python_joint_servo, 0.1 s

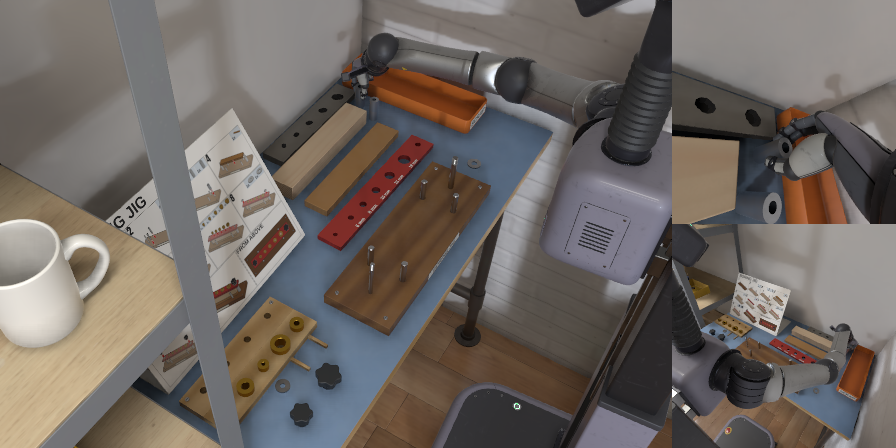R joints 61 39 125 51 33 65 -123, 651 -380 41, 0 0 -100, 71 -71 0, 18, tips 13 24 104, 20 55 105, 6 54 105, -8 35 49. Torso joints 808. Base. Camera 54 883 1113, 31 -60 -74, -88 -47 0
arm.servo_j([1.066, 0.689, 2.185, 0.882, 0.574, 1.135, -2.142])
arm.gripper.move(0.018)
arm.move_thumb(0.013, 0.024, 0.104)
arm.move_index(0.020, 0.055, 0.105)
arm.move_middle(0.006, 0.054, 0.105)
arm.move_ring(-0.008, 0.035, 0.049)
torso.move(0.808)
base.move(0.000, 0.000, 0.000)

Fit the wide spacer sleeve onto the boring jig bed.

arm.servo_j([1.054, 0.683, 2.214, 0.884, 0.554, 1.140, -2.150])
arm.gripper.move(0.003)
arm.move_thumb(0.014, 0.031, 0.103)
arm.move_index(0.020, 0.052, 0.104)
arm.move_middle(0.006, 0.050, 0.104)
